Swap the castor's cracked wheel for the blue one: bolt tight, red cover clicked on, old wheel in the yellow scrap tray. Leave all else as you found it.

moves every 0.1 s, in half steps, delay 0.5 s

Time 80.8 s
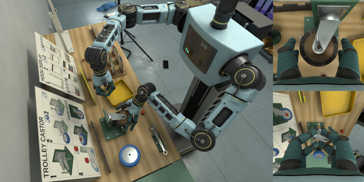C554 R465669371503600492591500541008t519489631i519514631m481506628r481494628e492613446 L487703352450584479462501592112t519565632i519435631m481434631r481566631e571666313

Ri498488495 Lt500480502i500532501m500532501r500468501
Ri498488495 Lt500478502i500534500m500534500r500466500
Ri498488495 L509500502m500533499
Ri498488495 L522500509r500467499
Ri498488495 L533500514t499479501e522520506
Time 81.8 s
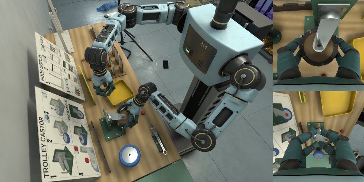C554 R465669371503600492591500541008t519489631i519514631m481506628r481494628e492613446 L489702353450584479462501592088t519552632i519448633m481449632r481552632e572667313

Ri498488495 L555492561500510500500e529534540
Ri498488495 L521486587501522499500
Ri498488495 L481482607500532497500
Ri498488495 L453480617503540497500
Ri498488495 L432486616501542499500e423486560
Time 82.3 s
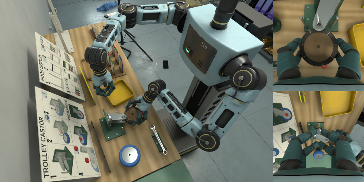C554 R465669371503600492591500541008t519489631i519514631m481506628r481494628e492613446 L502703359450584479462500593088t519552632i519448633m481449632r481552632e581673316

Ri498488495 L416492607503544500500e422476556
Ri498488495 L405498598503544503500e424468553
Ri498488495 L399504589503544503500e430464553
Ri498488495 L406504579502540504500e438464549
Ri499488495 L419504564502534504500e450466543
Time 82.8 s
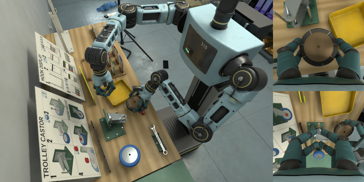C554 R465669371503600492591500541008t519489631i519514631m481506628r481494628e492613446 L499700380448585491483500599088t519552632i519448633m481449632r481552632e574676329

Ri499488495 L445500545502524504500
Ri499488495 L471498523
Ri499488495 L492496509503506503500
Ri499488495
Ri499488495
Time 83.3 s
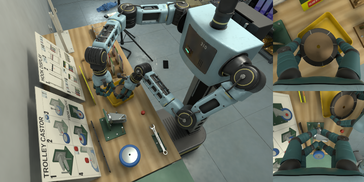C554 R465669371503600492591500541008t519489631i519514631m481506628r481494628e492613446 L478701399447585506512500599088t519552632i519448633m481449632r481552632e559669340

L501498499
L501502499
L499516499499500504500
L499534499496500507500
L499548499
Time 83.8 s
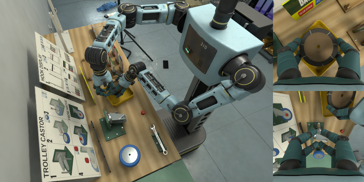C554 R465669371503600492591500541008t519489631i519514631m481506628r481494628e492613446 L474701402447584510518499598088t519552632i519448633m481449632r481552632e557667342

L500552500
L503544500
L503534500t499484501i500525500m500525500r500475500
L504520498t500495501i500508501m500508501r500492501
Lt500501500i500499500m500499500r500501500
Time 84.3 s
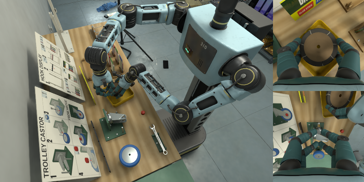C554 R465669371503600492591500541008t519489631i519514631m481506628r481494628e492613446 L474706402445583509518501598088t519552632i519448633m481449632r481552632e558668343

Lt500503500i500497500m500497500r500503500
Lt500504500i500496500m500496500r500504500
Li500498500
Lt500502500r500503500
Lr500503500
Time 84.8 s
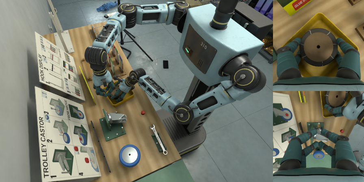C554 R465669371503600492591500541008t519489631i519514631m481506628r481494628e492613446 L474713402444582510518501598092t519554632i519446632m481446632r481553632e560670344

Lr500503501
Lr500503501
Lr500503500
Lr500503500
hold
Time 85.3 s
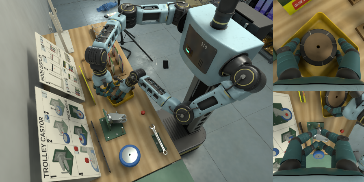C554 R465669371503600492591500541008t519489631i519514631m481506628r481494628e492613446 L474713402444582510518500598098t519558632i519444632m481443632r481556633e560670344

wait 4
Lr500500499
hold
hold
Lr500499500
hold
hold
L503484500
L503464500r500498501e488488495
L500442500t500501500i500499500r500500501e483484492
L501428499t500507500i500492500m500493500r500507500e481482491
L510412492500498500500t500507499i500491499m500492499r500508499e484484488
L522404479500494500500t499506499m500493499e489486479
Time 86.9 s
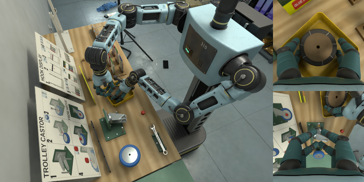C554 R465669371503600492591500541008t519489631i519514631m481506628r481494628e492613446 L474712402444582510518501598098t519558632i519444632m481443632r481558632e560670344

L542418454500490500500r500503499
L563444431499486499500i500498499r500502499
L578466412500482497500m500499500
L586478403500480497500e555522428
L588482401500480497500e559518427
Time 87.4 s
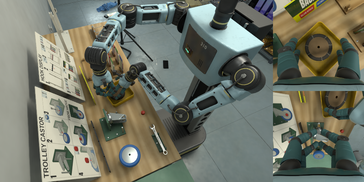C554 R465669371503600492591500541008t519489631i519514631m481506628r481494628e492613446 L475697401444582509517501599112t519565631i519436632m481436632r481564632e557667341

L588484401498480496500e562512426
L582486399498478496500e566508431
L576488393498478496500e569502430
L563492387498478496500e573494429
L548498379498478496500e573486429
